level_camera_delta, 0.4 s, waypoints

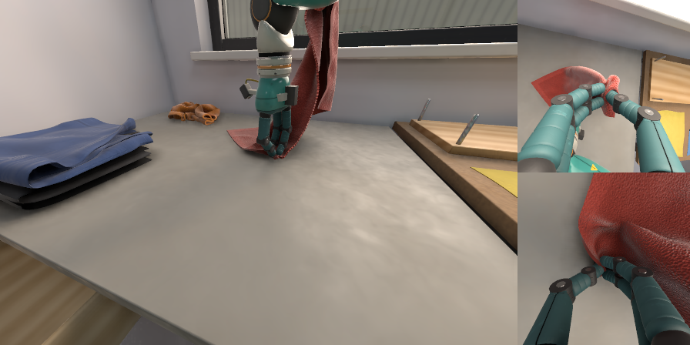R 34 160 362, 5 100 7, 59 -8 80, 0, tips 0 -8 146, 12 3 146, -12 5 146. L 123 -122 448, 29 88 36, 94 -20 -28, 0, tips 0 11 146, 12 -6 146, -12 -6 147. Base. Head 14 32. Camera 979, 0 52 85, 100 0 0

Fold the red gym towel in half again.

R510480475500489501500t500532479i500477486m500476486 L485500520497489492499t500467479i500524487m500525486 B500500500 E500500
